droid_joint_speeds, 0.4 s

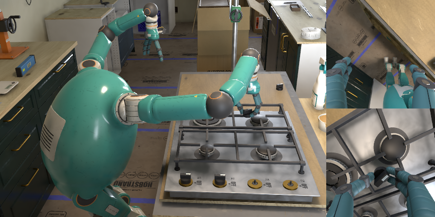R joints 107 91 -61 94 103 -103 93, 503 -386 137, 0 0 -100, 47 -88 0, 25, tips 0 -21 145, 12 20 147, -12 21 147. L joints 121 78 -54 104 -66 115 -29, 446 242 231, 0 0 -100, 0 -100 0, 126, tips 0 75 145, 12 -74 147, -12 -74 147. Torso joints 385. Base. Camera -511 -1363 868, 47 76 -45, 83 -55 -5

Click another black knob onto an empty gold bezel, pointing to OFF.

[-0.26, 0.57, 0.03, -0.02, 0.11, 0.11, -0.35, 0.92, 0.000, 0.000, 0.000, 0.000, 0.000, 0.000, 0.000, 0.000, 0.000, 0.00, 0.00, 0.00, 0.00, 0.00, 0.00, 0.00, 0.00, 0.000, 0.000, 0.000, 0.000, 0.000, 0.000, 0.000, 0.000, 0.000, 0.000, 0.000, 0.000, 0.000]
